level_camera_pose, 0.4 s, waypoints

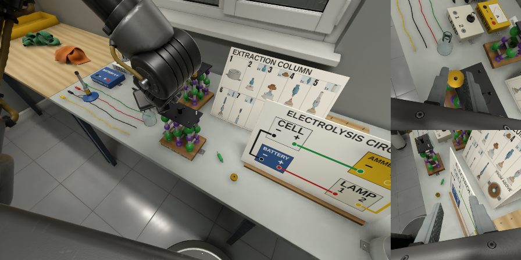R 400 225 209, -56 64 52, 68 0 73, 41. L -120 359 415, -24 75 62, 91 -6 42, 23. Base. Head 13 50. Camera 594, 0 77 64, 100 0 0
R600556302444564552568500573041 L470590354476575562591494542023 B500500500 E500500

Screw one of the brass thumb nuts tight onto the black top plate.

R600556303 L477590348473577558591500542015
